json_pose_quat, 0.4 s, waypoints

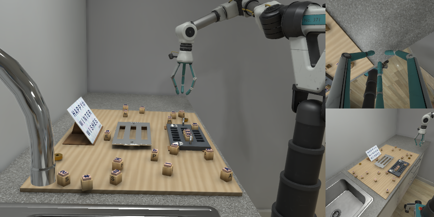R 201 -572 97, 1 0 -100, -100 0 -1, 37, tips 0 -25 200, 22 12 200, -22 13 200. Base. Camera 935 610 360, -45 -86 -25, -89 46 5
{"arm": {"position": [0.201, -0.572, 0.097], "rotation": [0.002, -0.709, 0.706, -0.003], "gripper": 0.037, "thumb": [0.000, -0.025, 0.200], "index": [0.022, 0.012, 0.200], "middle": [-0.022, 0.013, 0.200]}, "base": [0.000, 0.000, 0.000]}

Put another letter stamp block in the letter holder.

{"arm": {"position": [0.365, -0.543, 0.079], "rotation": [-0.003, -0.810, 0.586, -0.002]}}
